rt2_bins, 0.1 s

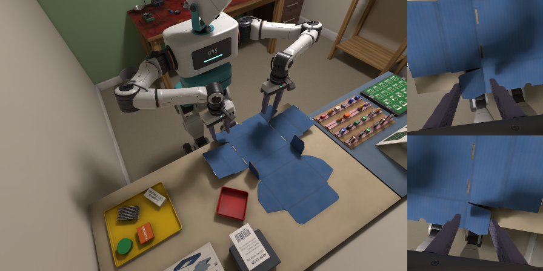R 411 -127 60, 0 6 -100, 1 -100 -6, 61. L 408 155 60, 0 -6 -100, 2 -100 6, 62. Base. Camera 906 -395 824, -56 21 -80, 47 87 -10

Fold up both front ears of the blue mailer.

0 128 138 133 128 128 128 136 128 119 132 127 129 129 136 128 128 128
